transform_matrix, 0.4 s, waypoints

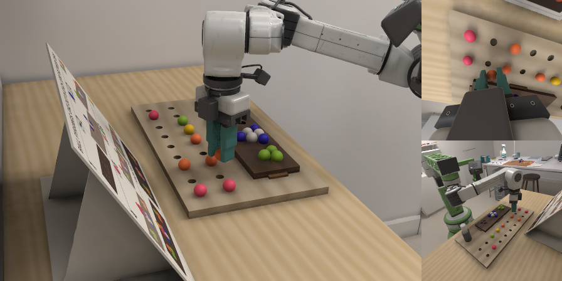R 837 219 64, 0 0 -100, 62 -78 0, 23. Camera 953 1120 532, -10 -89 -44, -99 10 1
matrix: 0.784 0.620 0.000 0.837 0.620 -0.784 0.001 0.219 0.001 -0.001 -1.000 0.064; gripper: 0.023

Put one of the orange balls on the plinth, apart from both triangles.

matrix: 0.747 0.664 0.001 0.794 0.664 -0.747 -0.003 0.071 -0.002 0.003 -1.000 0.083; gripper: 0.020
